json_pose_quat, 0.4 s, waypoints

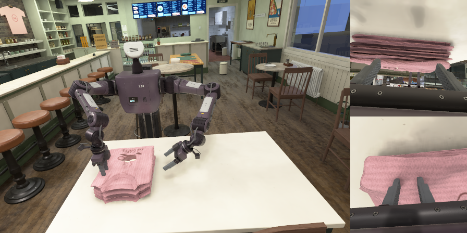R 603 -98 97, 0 1 -100, -100 -7 0, 33. L 532 214 100, 5 -82 -58, 100 7 0, 108. Base. Camera 1385 358 752, -90 -8 -42, -6 100 -7
{"right": {"position": [0.603, -0.098, 0.097], "rotation": [0.003, -0.732, 0.681, 0.003], "gripper": 0.033}, "left": {"position": [0.532, 0.214, 0.100], "rotation": [0.335, 0.606, 0.649, -0.316], "gripper": 0.108}, "base": [0.000, 0.000, 0.000]}

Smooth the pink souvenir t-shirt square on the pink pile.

{"right": {"position": [0.603, -0.095, 0.087], "rotation": [0.003, -0.732, 0.681, 0.002]}}
